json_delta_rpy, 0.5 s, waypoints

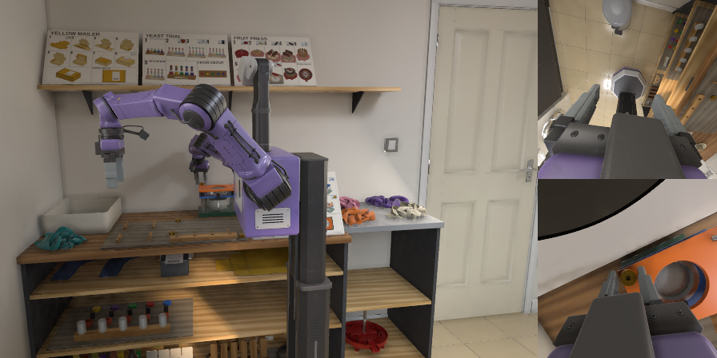R 233 -890 1016, -9 -33 -94, -96 26 0, 37. L 499 98 1207, 0 0 -100, 0 -100 0, 94. Base. Camera 273 1319 1417, -18 -97 -17, -98 18 0

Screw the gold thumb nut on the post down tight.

{"right": {"position": {"x": -0.2, "y": -0.2, "z": 0.2}, "rotation": {"roll": 0.0, "pitch": 0.0, "yaw": 24.5}}, "left": {"position": {"x": -0.3, "y": -0.1, "z": 0.2}}}
